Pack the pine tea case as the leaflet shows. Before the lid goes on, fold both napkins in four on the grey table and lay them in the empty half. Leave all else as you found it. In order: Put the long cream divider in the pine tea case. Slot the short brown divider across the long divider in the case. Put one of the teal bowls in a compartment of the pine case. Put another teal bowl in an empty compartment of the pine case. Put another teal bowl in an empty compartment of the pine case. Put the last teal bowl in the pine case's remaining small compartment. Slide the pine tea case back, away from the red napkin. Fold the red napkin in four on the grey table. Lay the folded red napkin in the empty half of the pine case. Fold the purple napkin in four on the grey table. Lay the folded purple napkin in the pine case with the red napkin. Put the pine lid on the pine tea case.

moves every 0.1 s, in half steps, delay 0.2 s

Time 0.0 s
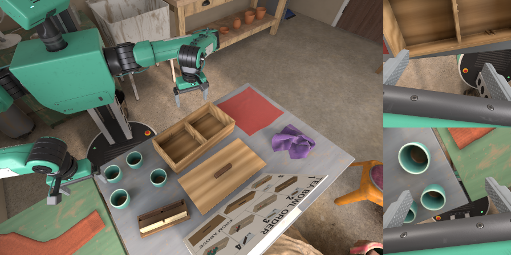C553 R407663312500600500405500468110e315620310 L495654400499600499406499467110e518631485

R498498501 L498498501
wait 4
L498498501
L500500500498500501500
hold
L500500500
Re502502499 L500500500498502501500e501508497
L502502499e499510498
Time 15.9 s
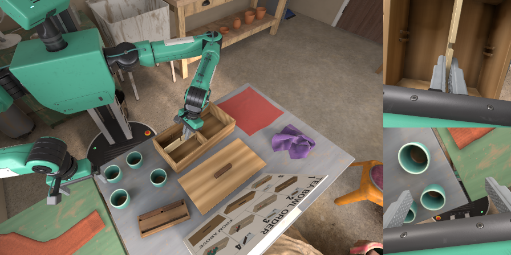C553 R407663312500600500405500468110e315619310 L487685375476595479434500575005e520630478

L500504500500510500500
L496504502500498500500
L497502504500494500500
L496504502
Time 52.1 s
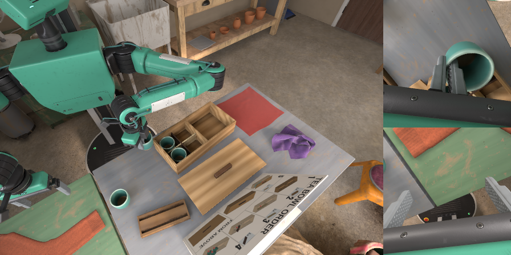C553 R379663302500600500405500468110e287621311 L448668356500600500521500598005e516628413

L591504558
L591504558
L589502558
L580500554
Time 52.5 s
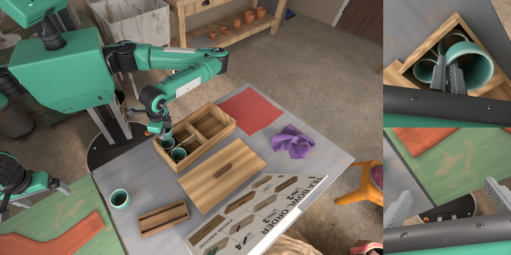C553 R379663302500600500405500468110e287621311 L467669368499600500521500598005e523628438

L564500544
L537500526
hold
hold
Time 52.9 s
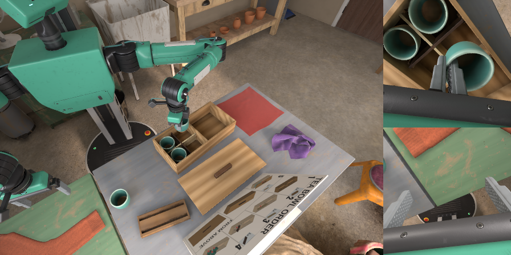C553 R379663302500600500405500468110e287621311 L483670379500600500521500598005e523628460

hold
hold
hold
hold
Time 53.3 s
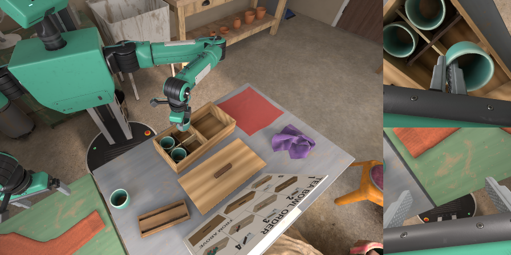C553 R379663302500600500405500468110e287621311 L484670379500600500521500598005e523628462

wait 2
L496520502506498499500
L496544502512498496500
L496562502510500497500
L498566501
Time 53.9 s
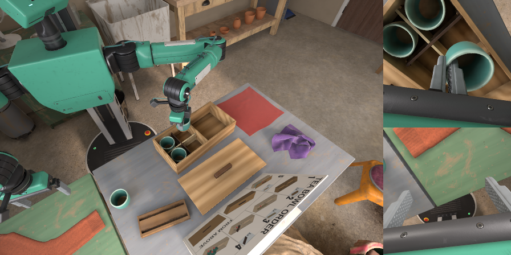C553 R379663302500600500405500468110e287621311 L483671379500600501520499598005e523628461

L499562503
L499552503
L499540503e501500497
L498528501
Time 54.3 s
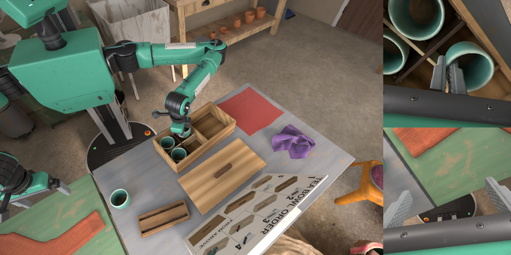C553 R379663302500600500405500468110e287621311 L483685379501600506520494598005e523631460

L498512501
hold
hold
L498500505500500500511
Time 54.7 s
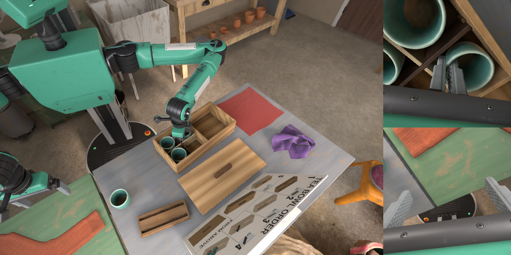C553 R379663302500600500405500468110e287621311 L483691379501600505520495598005e523632460

L499496507
L499480507
L497458504
L496438502
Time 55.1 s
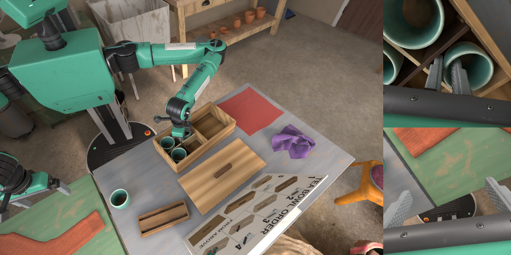C553 R379663302500600500405500468110e287621311 L484691380501600505520495598016e523631460

L496428500
L498436501
L498452501
L498472501
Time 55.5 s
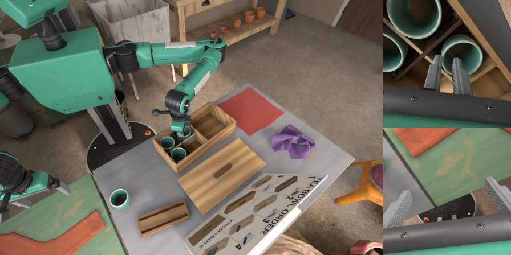C553 R379663302500600500405500468110e287621311 L483680380501600505520495598016e523630461

hold
hold
hold
B500502501
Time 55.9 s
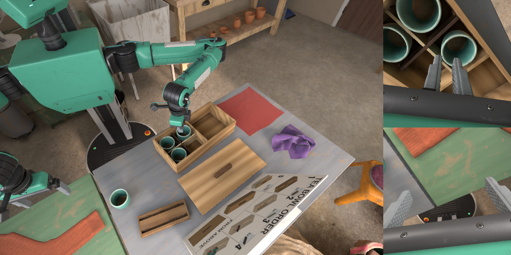C553 R379663302500600500405500468110e287621311 L484674380501600505520495598016e523629460

B501507504
B501515508
B502524512
B503533517
B503541521
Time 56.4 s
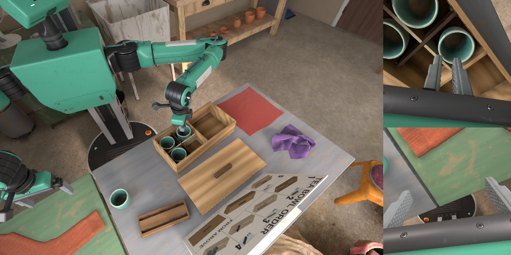C553 R382663303500600500406500467110e291621311 L486674382501600505519494598016e526629463

B503548525
B504553527
B504558531
B504563533
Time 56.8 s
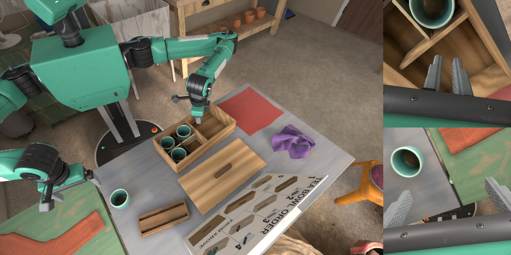C553 R407663309500600500408500461110e315621312 L506674394501600505513494599016e540629477

B504567535
B505571537
B505573538
B505573538
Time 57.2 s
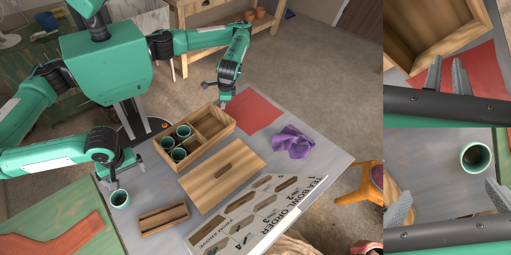C553 R445663321500600500412500453110e353621315 L535674415500600505504495600016e562629501

B504573538
B504573538
B504570536
L496496500500500500500 B505568536
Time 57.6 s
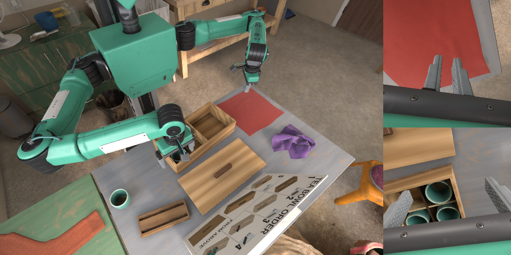C553 R488663341500600500418500443110e397621325 L568674444500600505493495600016e584629533

B504562533
B504557530
B504551527
B504546524
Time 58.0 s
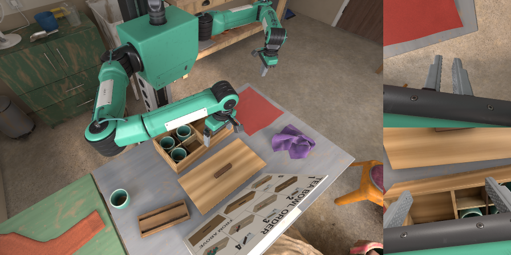C553 R526663363499600500424500435110e437621337 L594674474499600505482495598016e601629564

B503539521
B502531516
B502522512
B501514507
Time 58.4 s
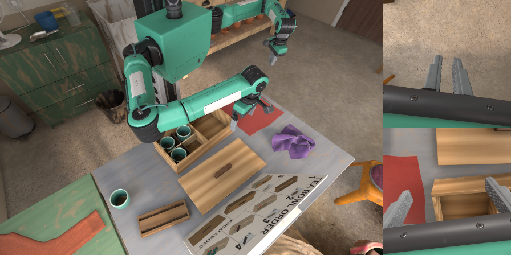C553 R550663380499600500429500430110e463621349 L611674496498600505475495597016e611629586

hold
hold
hold
R462502483500506500495 B500501500
